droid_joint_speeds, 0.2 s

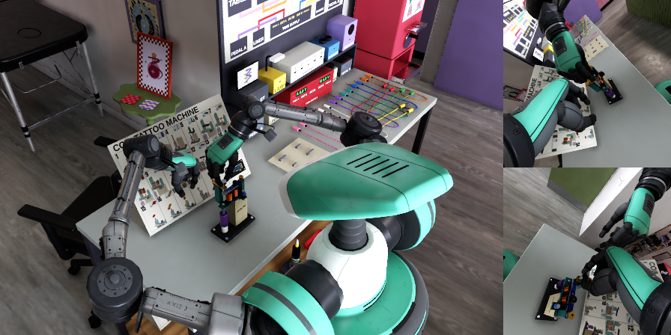R joints 91 48 -68 103 108 -73 -25, 464 -74 1111, 1 4 -100, 19 98 4, 2, tips 10 34 124, 19 59 126, 6 44 72, -10 41 64, -21 41 57. L joints 110 38 -87 89 122 -71 -34, 488 36 1141, 0 0 -100, -9 100 0, 12, tips 15 -28 124, 15 -66 126, 7 -43 74, -10 -41 66, -21 -39 59. Torso joints 274. Base. Camera -223 566 1950, 51 -56 -65, -74 -67 0

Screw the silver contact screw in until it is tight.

[0.00, 0.00, 0.00, 0.00, 0.00, 0.00, 0.00, 1.00, 0.007, 0.000, -0.001, -0.004, 0.005, 0.004, 0.000, 0.000, 0.000, 0.000, 0.000, 0.000, 0.000, 0.000, 0.000, 0.00, 0.00, 0.00, 0.00, 0.00, 0.00, 0.00, 0.87, 0.000, 0.000, 0.000, 0.000, 0.000, 0.000, 0.000, 0.000, 0.000, 0.000, 0.000, 0.000, 0.000, 0.000, 0.000, 0.000, 0.000, 0.000, 0.00]
